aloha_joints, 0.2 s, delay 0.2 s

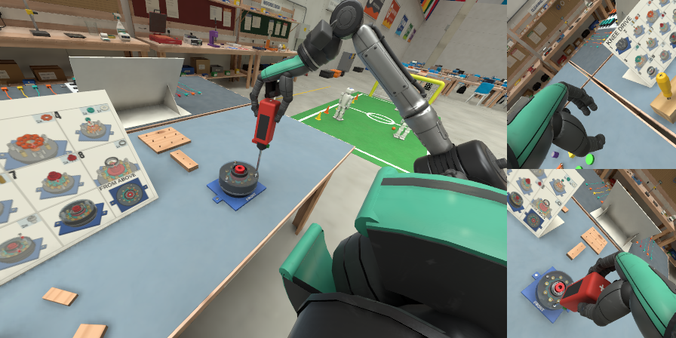R joints 115 106 -69 114 103 -85 -2, 386 -449 1075, -1 0 -100, 97 23 -1, 35, tips 16 20 124, 23 71 125, 6 71 126, -10 43 56, -22 42 51. L joints 107 112 -58 115 115 -78 -10, 373 432 1120, 17 -6 -98, -92 34 -18, 40, tips 15 -19 125, 23 -75 126, 6 -74 125, -10 -41 66, -21 -39 60. Torso joints 183. Base. Head -50 31. Camera 147 -70 1240, 43 -66 -61, -76 -64 16
[1.868, 1.956, -1.007, 2.014, 2.011, -1.355, -0.181, 0.42, 0.015, -0.019, 0.125, 0.023, -0.075, 0.126, 0.006, -0.074, 0.125, -0.010, -0.041, 0.066, -0.021, -0.039, 0.060, 2.008, 1.852, -1.211, 1.992, 1.800, -1.489, -0.041, 0.37, 0.016, 0.020, 0.124, 0.023, 0.071, 0.125, 0.006, 0.071, 0.126, -0.010, 0.043, 0.056, -0.022, 0.042, 0.051, 0.183, 0.000, 0.000, 0.000, -0.881, 0.533]

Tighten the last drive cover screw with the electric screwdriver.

[1.869, 1.958, -1.008, 2.014, 2.012, -1.355, -0.183, 0.42, 0.015, -0.019, 0.125, 0.023, -0.075, 0.126, 0.005, -0.074, 0.125, -0.010, -0.041, 0.066, -0.021, -0.039, 0.060, 2.000, 1.848, -1.218, 1.976, 1.796, -1.479, -0.057, 0.21, 0.018, 0.060, 0.109, 0.021, 0.049, 0.118, 0.005, 0.051, 0.117, -0.010, 0.043, 0.055, -0.022, 0.042, 0.051, 0.183, 0.000, 0.000, 0.000, -0.879, 0.533]
